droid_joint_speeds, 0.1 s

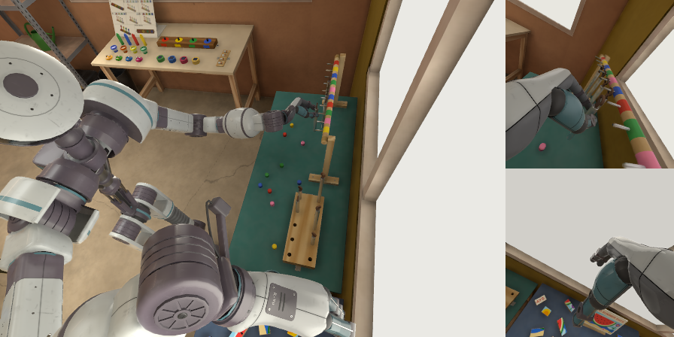R joints 112 49 -66 95 -105 96 -138, 710 -264 746, 0 0 -100, 100 0 0, 119, tips 21 -14 152, 30 130 154, 6 130 155. L joints 11 35 6 109 -20 -76 130, 650 627 282, 83 23 -50, 27 -96 0, 1, tips 21 -44 153, 24 -75 154, 9 -56 78. Torso joints 561. Base. Camera 717 -313 1253, -24 50 -83, 96 26 -13

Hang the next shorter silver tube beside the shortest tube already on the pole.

[0.00, 0.00, 0.00, 0.00, 0.00, 0.00, 0.00, 0.00, 0.000, 0.000, 0.000, 0.000, 0.000, 0.000, 0.000, 0.000, 0.000, 0.00, 0.00, 0.00, 0.00, 0.00, 0.00, 0.00, 1.00, 0.000, 0.000, 0.000, 0.000, 0.000, 0.000, 0.000, 0.000, 0.000, 0.000, 0.000, 0.000, 0.00]
